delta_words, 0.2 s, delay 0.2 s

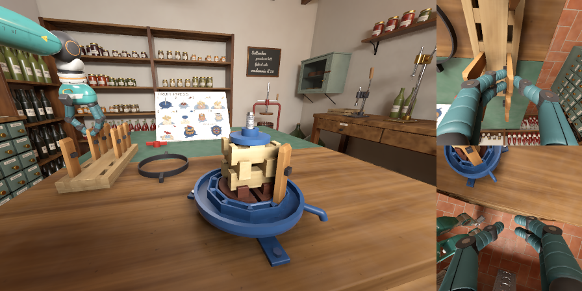R 334 38 122, -23 92 33, 86 3 51, 17, tips 0 -18 146, 12 17 147, -12 17 147. L -424 108 520, -8 98 19, -97 -4 -23, 8, tips 0 13 146, 12 -11 147, -12 -11 147. Base. Head 24 17. Camera 241, 0 30 96, 100 0 0

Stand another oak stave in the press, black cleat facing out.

R right 0 open 1t500501500i500500500m500500500 L right 8 up 37 near 7 cw 6 close 8t500483492i500509495m500512495 B500500500 E499500
